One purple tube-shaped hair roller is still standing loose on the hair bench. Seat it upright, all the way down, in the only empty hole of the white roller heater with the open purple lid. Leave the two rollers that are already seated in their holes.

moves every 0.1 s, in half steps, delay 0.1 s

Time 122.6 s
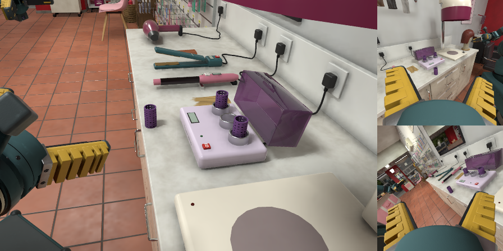C533 R462545324522507597588541477087e391483274 L394538461585507448448518416087e315473442

hold
R506502506498500500500
R513504517496500500500
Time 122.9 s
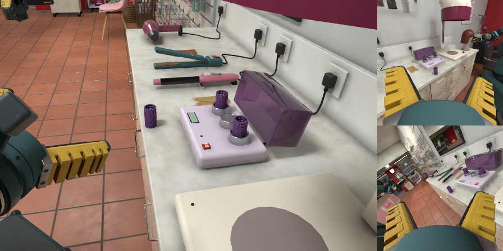C533 R462546324522507597588541477087e391483274 L394538461585507448448518416087e315473442

R526510536490500501500
R540518559482500501500
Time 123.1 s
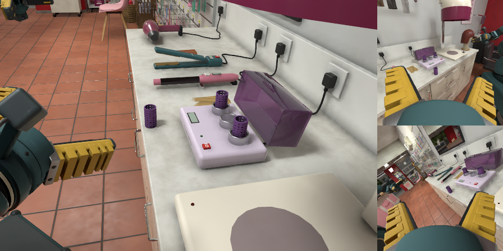C533 R465546328522510597588540476087e394482275 L394538461585507448448518416087e315473442

R547524581474500500500
R546528597468500502491
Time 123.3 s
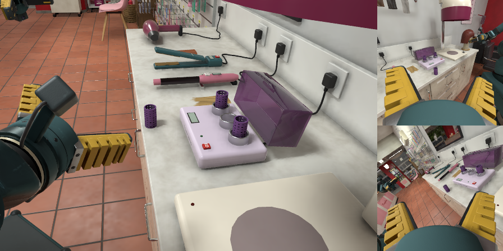C533 R470549336522519596588538473087e401480277 L394538461585507448448518416087e315473442

R538532603464500502500
R530534604462500502491e565468550
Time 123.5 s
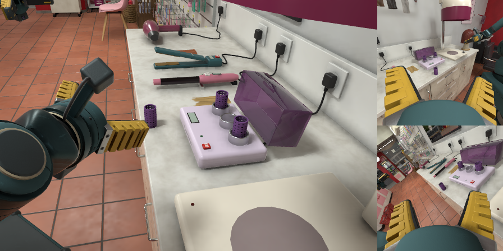C533 R474552347521531593588535468079e409476282 L394538461585507448448518416087e315473442

R520534599460500501500e557470554
R514534599460500501491
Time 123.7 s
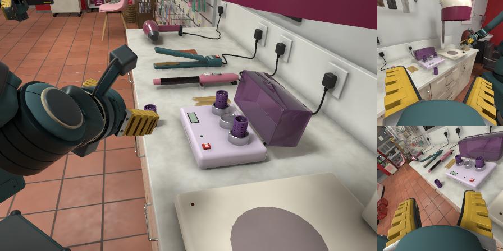C533 R476556357520544588588531464071e415473287 L394538461585507448448518416087e315473442

R508536599460502501500
R502536596460502501493
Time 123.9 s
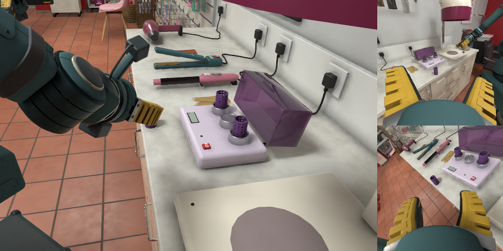C533 R478559367520556581588526460063e421470295 L394538461585507449448518416087e315473442

R498538596460500501500
R496538596460500501500
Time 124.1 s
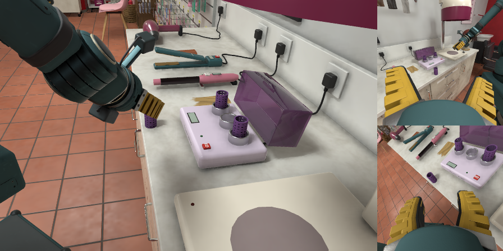C533 R477562375519564574588523458057e424468299 L394538461585507449448518416087e315473442

R492540598460500501500
R490544602460500501500
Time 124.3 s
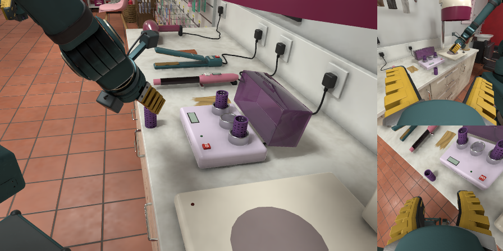C533 R477566384519575564588517455057e430465311 L394538461585507449448518416087e315473442

R488546599462500502500
R488550599466500500500
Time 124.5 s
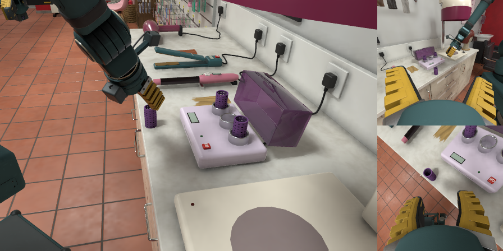C533 R476572398517585550588510453057e435462337 L394538461585507449448518416087e315473442

R490550592470500500500
R495554586472500502500e464526682
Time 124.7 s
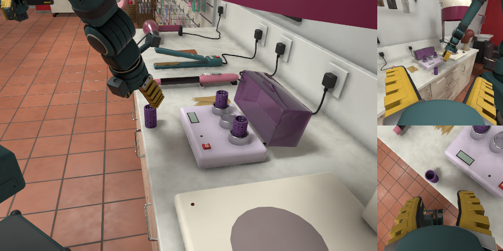C533 R475578407517590540588504452057e433463356 L394538461585507449448518416087e315473442

R498546568480500501500e469532638
R501534544490500499500e487528583
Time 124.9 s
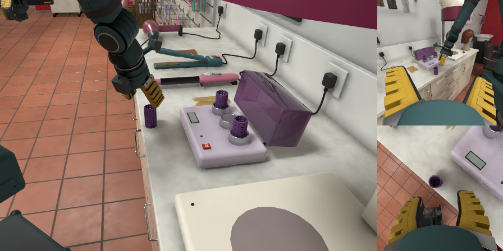C533 R475583415517593532588501452057e429467372 L394538462585507449448517416087e315473442

R503518522496500500500e498514538
Re503506512
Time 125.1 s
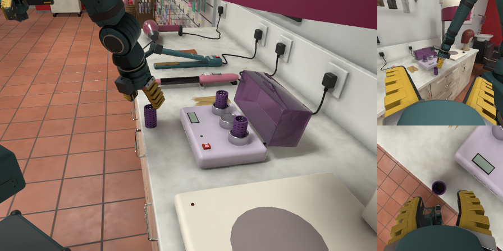C533 R475585418517594531588500452057e429468377 L394538461585507448448518416087e315473442

hold
R500500500
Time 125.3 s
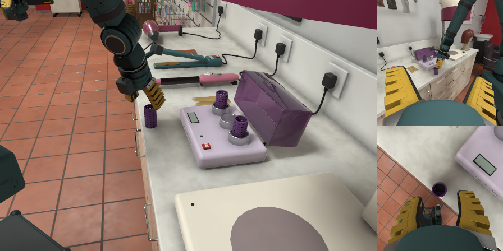C533 R475585418517594530588500452057e429469378 L394538461585507448448518416087e315473442

hold
R502506502
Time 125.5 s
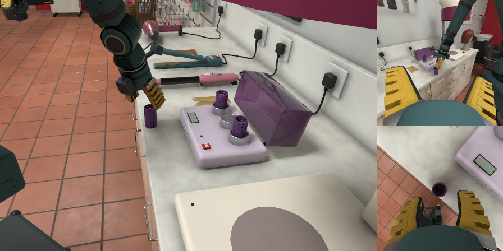C533 R475586418517594530588500452057e429469378 L394538461585507448448518416087e315473442

R504514506
R509530513
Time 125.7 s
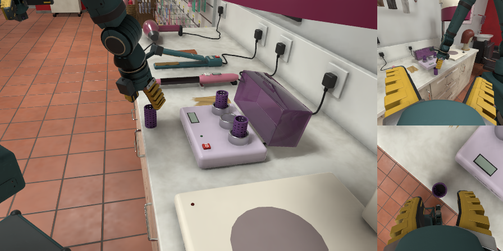C533 R475586418517594531588500452057e430469378 L394538461585507448448518416087e315473442

R513546519
R513548519
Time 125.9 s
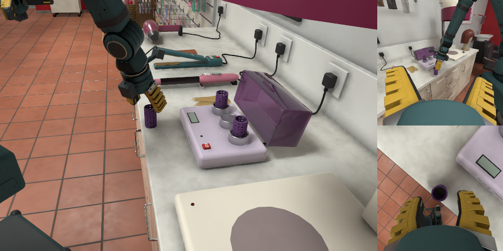C533 R476590420517594530588500452057e432471379 L394538461585507448448518416087e315473442

R509536515
R503520508502500500500
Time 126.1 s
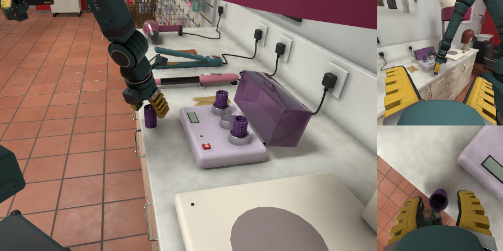C533 R477595422517594530588500452057e438474380 L394538461585507448448518416087e315473442

hold
hold
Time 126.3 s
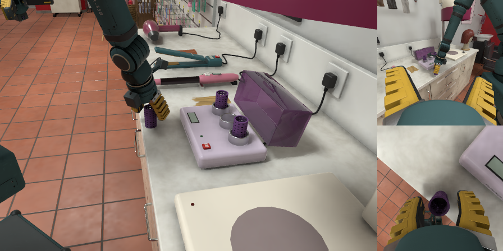C533 R478597423517594531588500452057e443476379 L394538461585507448448518416087e315473442

R500500500
R500500500500500500469
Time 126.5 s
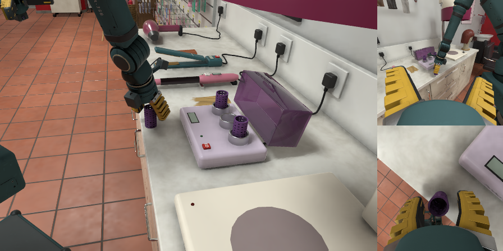C533 R478597423517594531588500452057e443476379 L394538461585507448448518416087e315473442

hold
hold
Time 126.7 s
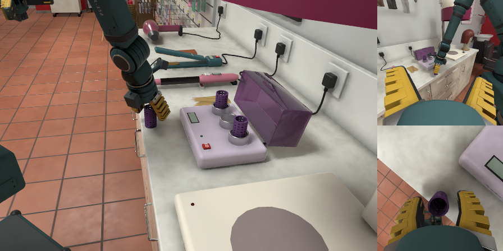C533 R478597423517594531588500452057e443476379 L394538461585507448448518416087e315473442

hold
hold
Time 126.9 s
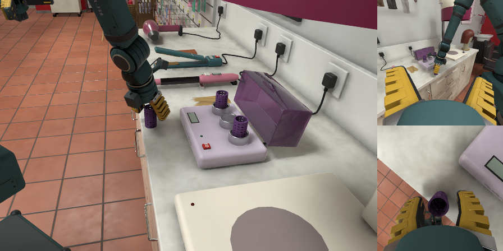C533 R478597423517594531588500452050e443476379 L394538461585507448448518416087e315473442

hold
hold
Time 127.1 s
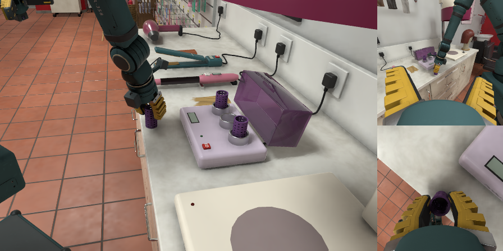C533 R478597423517594531588500452031e443476379 L394538461585507448448518416087e315473442

hold
R500502500500500500496
hold
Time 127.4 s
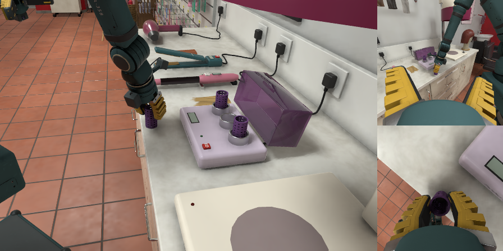C533 R478597423517594531588500452031e442476379 L394538461585507448448518416087e315473442

hold
hold
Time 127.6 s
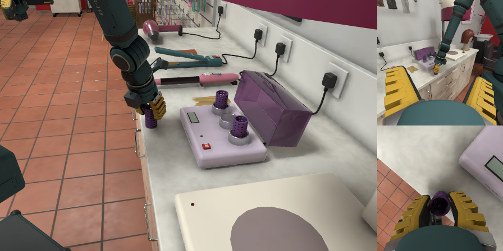C533 R478597423517594531588500452031e443476379 L394538461585507448448518416087e315473442

hold
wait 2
R506490502
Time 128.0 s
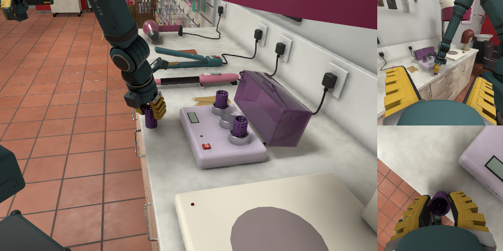C533 R478597423517594531588500452031e443476379 L394538461585507448448518416087e315473442

R514474501
R532450500500502500500
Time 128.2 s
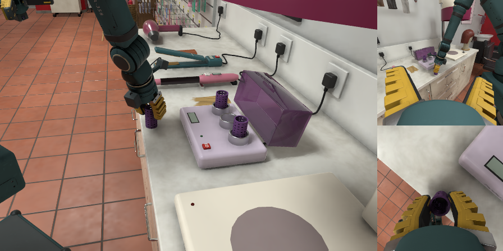C533 R478596423517594531588500452031e441476380 L394538461585507448448518416087e315473442

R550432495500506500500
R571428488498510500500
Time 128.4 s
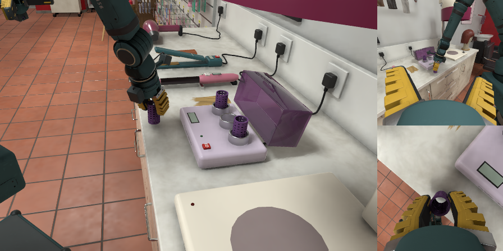C533 R481591423517594531588500452031e436474382 L394538461585507448448518416087e315473442

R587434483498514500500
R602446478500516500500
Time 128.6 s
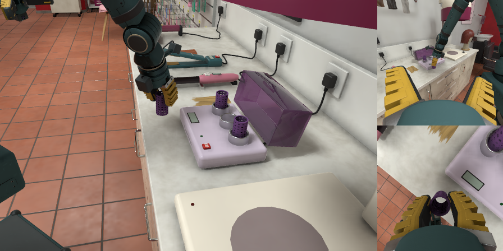C533 R490582421518594530585500448031e430473385 L394538461585507448448518416087e315473442

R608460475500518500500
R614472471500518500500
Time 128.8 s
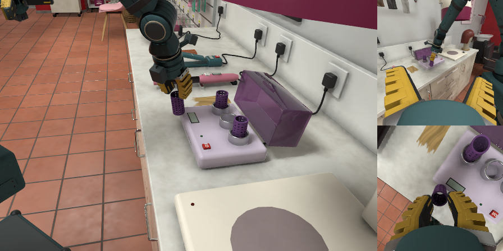C533 R501576419520594529582500443027e432475387 L394538461585507448448518416087e315473442

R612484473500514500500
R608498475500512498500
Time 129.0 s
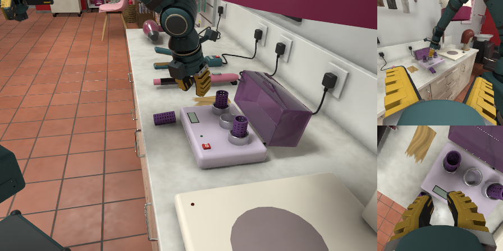C533 R512574416521594527578500438027e437479388 L394538461585507448448518416087e315473442

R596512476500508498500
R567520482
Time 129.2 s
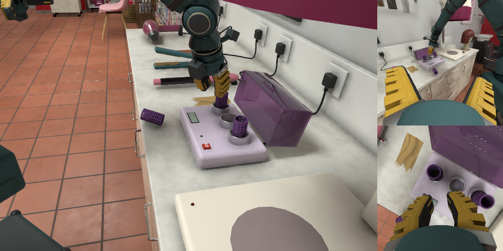C533 R521574414522594527576500435027e441481389 L394538461585507449448518416087e315473442

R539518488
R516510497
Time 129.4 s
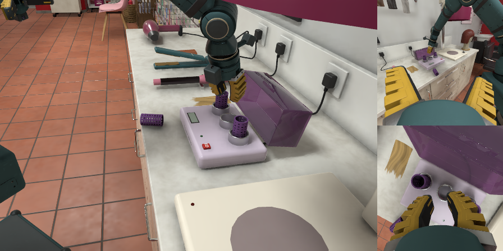C533 R529576412523594526575500434027e446486389 L394538461585507449448518416087e315473442

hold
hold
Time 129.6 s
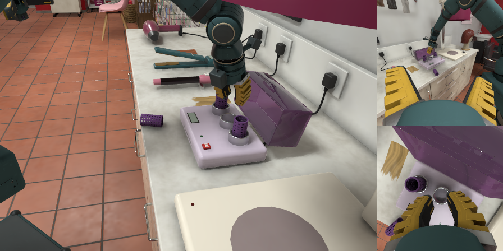C533 R531577411523594526575500434027e448487389 L394538461585507448448518416087e315473442

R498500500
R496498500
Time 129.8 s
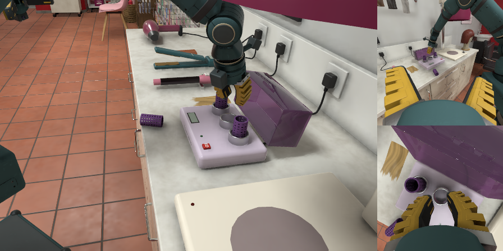C533 R531577411523594526575500434027e448487389 L394538461585507448448518416087e315473442

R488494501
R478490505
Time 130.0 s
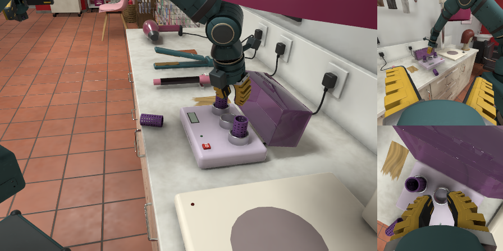C533 R530577411523594526575500434027e448487389 L394538461585507448448518416087e315473442

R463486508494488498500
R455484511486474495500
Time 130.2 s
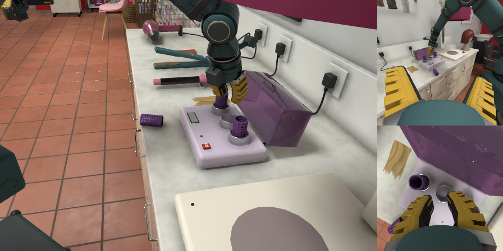C533 R528576412523594526576500435027e446485389 L394538461585507448448518416087e315473442

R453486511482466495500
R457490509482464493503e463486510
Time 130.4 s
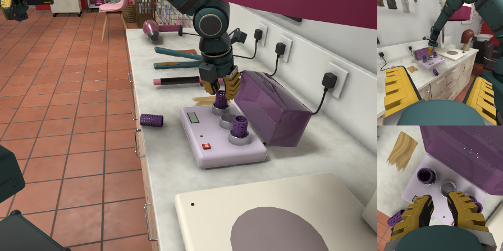C533 R522573413522595523584493447027e441482389 L394538461585507448448518416087e315473442

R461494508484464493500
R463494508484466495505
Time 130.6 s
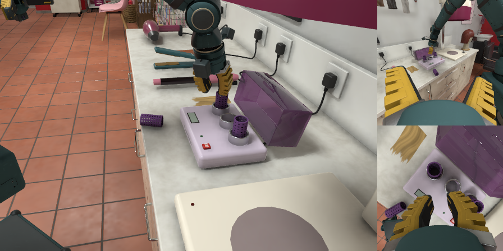C533 R518573414522595521589489456027e439481390 L394538461585507448448518416087e315473442

R465496508482466495500
R465498508482466493508
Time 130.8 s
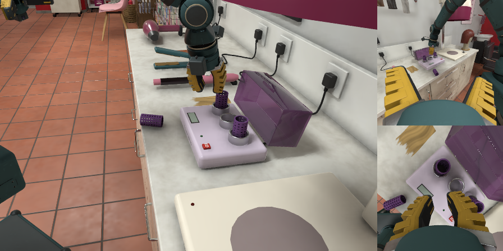C533 R515572415521596518594485468031e436480390 L394538461585507448448518416087e315473442

R468500506482466493500
R468498506482464495500
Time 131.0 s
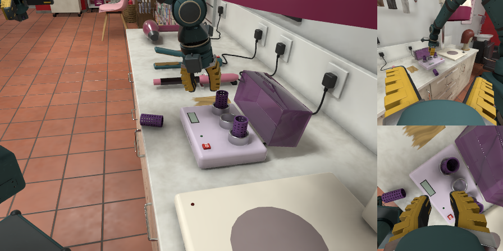C533 R510572416522597514597480484037e431478391 L394538461585507448448518416087e315473442

R468500506484466495500
R467500508484466495505
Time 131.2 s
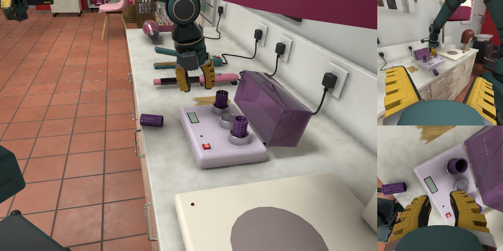C533 R508572416522597511597478495037e430478391 L394538461585507448448518416087e315473442

R470502506484466493500
R470502506482464493500
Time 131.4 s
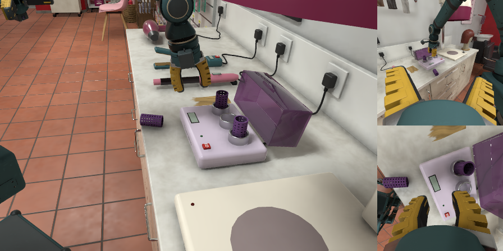C533 R504572417524597508596476511043e426476392 L394538461585507448448518416087e315473442

R470502506482466493500
R470502506482464495503
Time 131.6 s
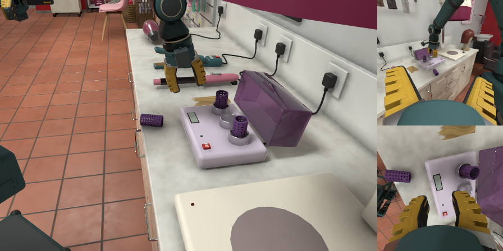C533 R500572417525597505593474525043e423476393 L394538461585507448448518416087e315473442

R472504506482466495500
R470506506482466495500
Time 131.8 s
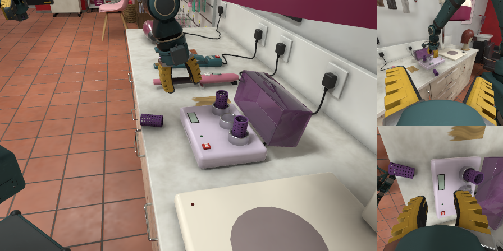C533 R497573418526596502589475538048e421475393 L394538461585507448448518416087e315473442

R470506506484466493500
R469504508484464493500
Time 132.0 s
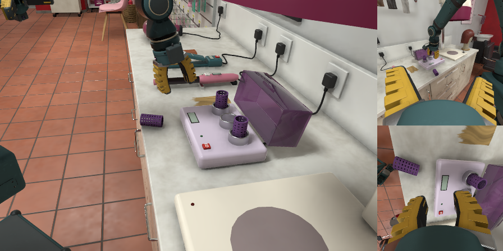C533 R495573419528596500585475547048e419475394 L394538461585507448448518416087e315473442

R472506506484466493500
R472508506482466495500
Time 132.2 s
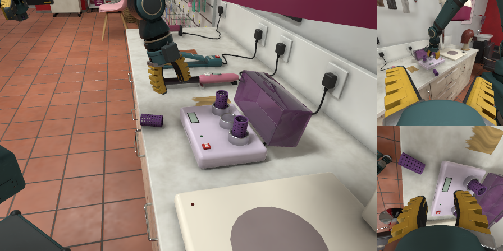C533 R492574419531595499577476559048e416475394 L394538461585507448448518416087e315473442

R470508506482466495500
R467510508482464493500
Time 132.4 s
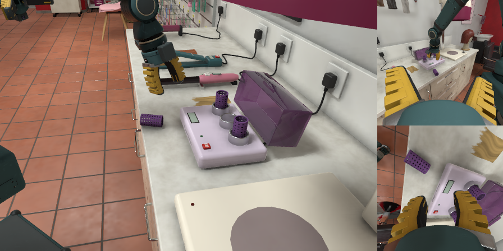C533 R489575420533594496569479570048e414475395 L394538461585507448448518416087e315473442

R468510506484466493500
R469512508484466493500
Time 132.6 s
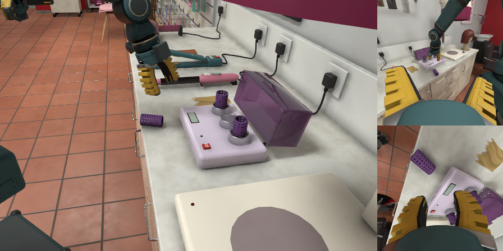C533 R485576421536593495556482581048e409475396 L394538461585507448448518416087e315473442

R470514506484466495500
R467518508484466495500
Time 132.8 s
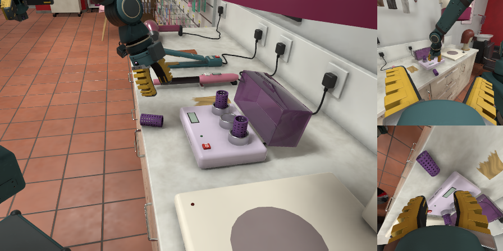C533 R482577422539592495545486588048e406476397 L394538461585507448448518416087e315473442

R466522506482466495500
R467524508482466493500
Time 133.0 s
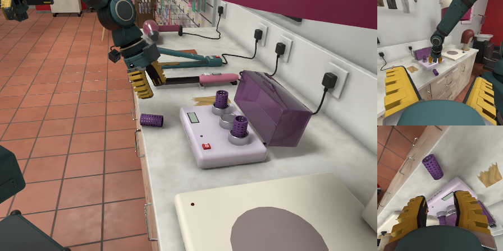C533 R478579422542591494534491594048e403476398 L394538461585507448448518416087e315473442

R470532506482466493500
R474538506486468495500
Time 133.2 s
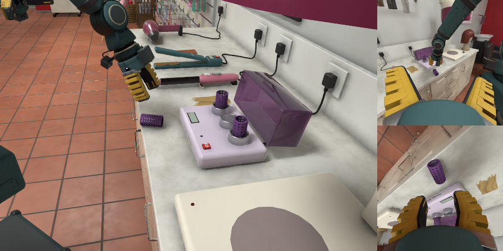C533 R476581423544590494525495597048e401477399 L394538461585507448448518416087e315473442

R482540503490480497500
R492534501496492498500
